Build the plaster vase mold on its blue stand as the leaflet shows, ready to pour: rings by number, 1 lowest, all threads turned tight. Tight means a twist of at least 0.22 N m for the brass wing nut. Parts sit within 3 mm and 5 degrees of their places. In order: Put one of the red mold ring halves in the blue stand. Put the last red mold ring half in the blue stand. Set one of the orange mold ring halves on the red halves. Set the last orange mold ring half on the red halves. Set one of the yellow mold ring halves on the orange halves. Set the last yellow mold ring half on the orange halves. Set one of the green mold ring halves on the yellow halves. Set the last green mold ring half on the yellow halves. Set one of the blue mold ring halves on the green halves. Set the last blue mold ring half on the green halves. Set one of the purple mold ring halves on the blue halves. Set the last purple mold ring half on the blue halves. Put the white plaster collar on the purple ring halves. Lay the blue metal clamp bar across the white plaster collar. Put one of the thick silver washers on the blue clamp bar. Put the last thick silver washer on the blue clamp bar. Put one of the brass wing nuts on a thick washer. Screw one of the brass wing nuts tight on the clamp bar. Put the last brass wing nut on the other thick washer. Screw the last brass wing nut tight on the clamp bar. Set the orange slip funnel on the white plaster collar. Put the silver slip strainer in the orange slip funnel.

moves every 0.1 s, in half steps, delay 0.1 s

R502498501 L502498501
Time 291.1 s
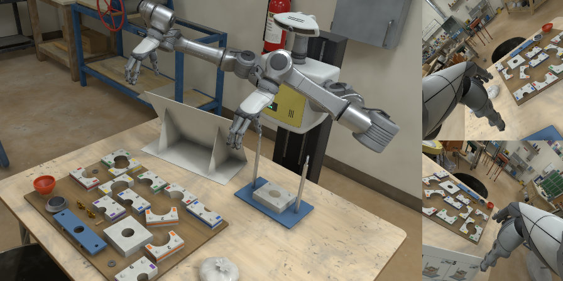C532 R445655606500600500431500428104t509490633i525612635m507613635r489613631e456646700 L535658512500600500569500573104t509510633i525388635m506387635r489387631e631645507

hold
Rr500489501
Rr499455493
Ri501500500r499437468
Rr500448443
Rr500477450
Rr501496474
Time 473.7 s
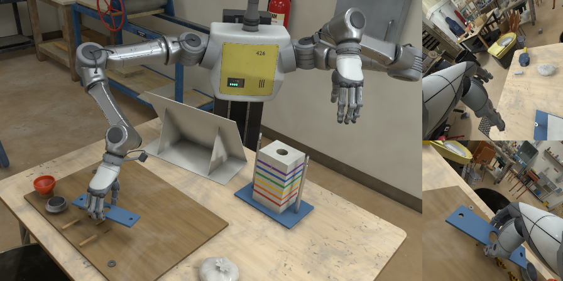C532 R437715489500600500466500406048t513519634i525583635m507583635r489583631e402631585 L596626502500600500497500600104t509510633i525388635m506387635r489387631e668613566

R607458540501440498500t503532492e497472507
R603460540501438498500t503532492e502472501
R602460537501436498500t503532492e504474497
R600462537501436498500t503532492e506476492
R600462537501434498500t503532492e512472484
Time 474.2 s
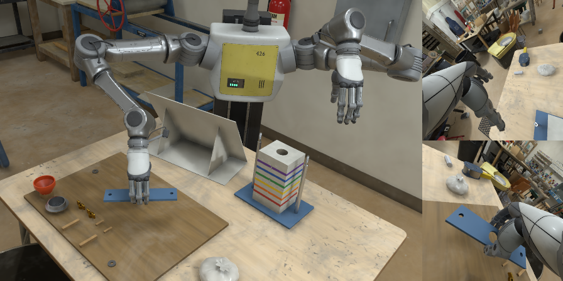C532 R464706499500600500521500402048t513519634i525583635m507583635r489583631e402625586 L596626502500600500497500600104t509510633i525388635m506387635r489387631e667613566

R600462537500432500500t503532492e518468475
R597462537500432500500t503532492e523466471
R596460537501434498500t503532492e527460466
R596462537501434498500t503532492e536460457
R596462535501434498500t503532492e543456452
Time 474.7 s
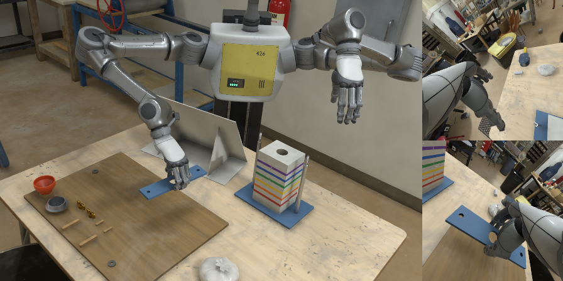C532 R489697508500600500573500431048t513519634i525583635m507583635r489583631e407616579 L596626502500600500497500600104t509510633i525388635m506387635r489387631e667613566

R596462535500432500500t503532492
R598462536500432500500t503532492
R600460537502434501500t503532492
R599460538503434499500t503532492
R600460537501434498500t503532492
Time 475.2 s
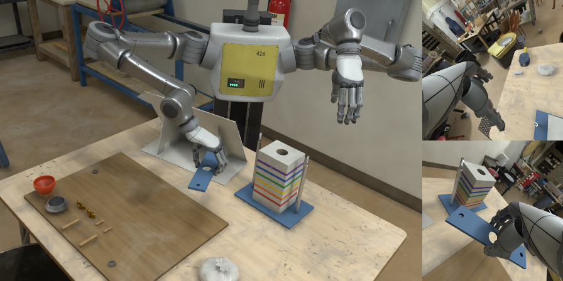C532 R513688517499600500599501485048t513519634i525583635m507583635r489583631e420609566 L596626502500600500497500600104t509510633i525388635m506387635r489387631e667613566

R602460537501436498500t503532492
R604460538501438498500t503532492e584512431
R605460541500440500500t503532492e591506435
R609458541500440500500t503532492i498482497e602508435
R611458542502444501500t503532492e611508440
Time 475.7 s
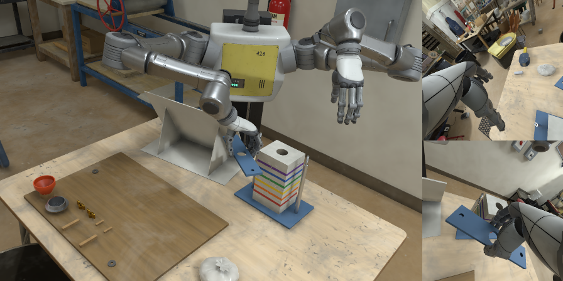C532 R540678526500600499592501540048t513519634i525583635m507583635r489583631e441610549 L596626502500600500497500600104t509510633i525388635m506387635r489387631e667613566

R613458543503448499500t503532492e618504448
R614460543501452498500t503532491e625502456
R603472540500462500500t503532491
R578496532500476500500t503532491
R545510521499488497500t503532492
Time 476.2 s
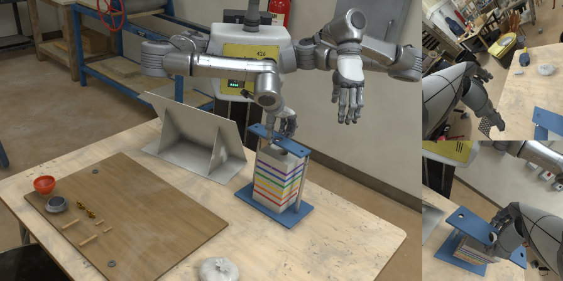C532 R568671536499600500570500571048t513519634i525583636m507583635r489583631e470611539 L597626502500600500497500600104t509510633i525388635m506387635r489387631e667613566

R515508510499496497500t503532492
Rt503532492
Rt503532492
Rt503532491
Rt503532491
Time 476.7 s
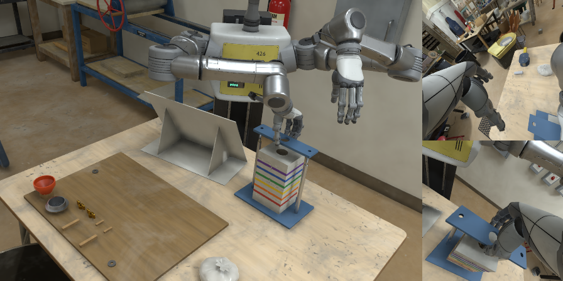C532 R570673537500600500569500573048t513519634i525583636m507583635r489583631e472613539 L596626502500600500497500600104t509510633i525388635m506387635r489387631e667613566

Rt503532491
R495498502t503532492
Rt503532492
Rt503532492
Rt503532491
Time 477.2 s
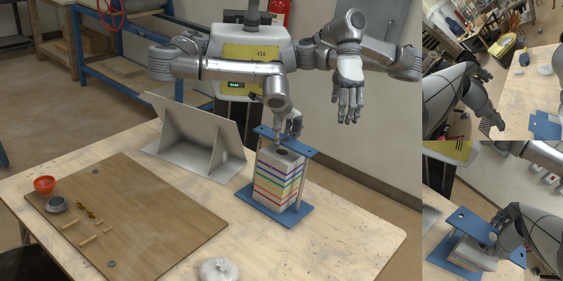C532 R570673537500600500569500573048t513519634i525583636m507583635r489583631e471613539 L597626502500600500497500600104t509510633i525388635m506387635r489387631e667613566

Rt503532491
Rt503532491
R496502503t503532492
R496506503t503532492
R497508501t503532492
R497508501500498500500t503532491
R498510504t503532491
R498510504t503532491
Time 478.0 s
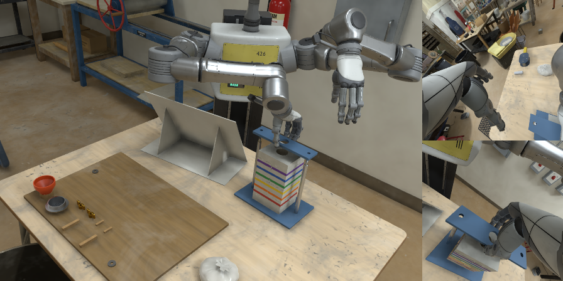C532 R569675536500600500568500573048t513519634i525583636m507583635r489583631e472615538 L596626502500600500497500600104t509510633i525388635m506387635r489387631e667613566

R498508504t503532492
R497508501t503532492e503502499
R499508502t503532491
R499508502t503532491
R498508504t503532491
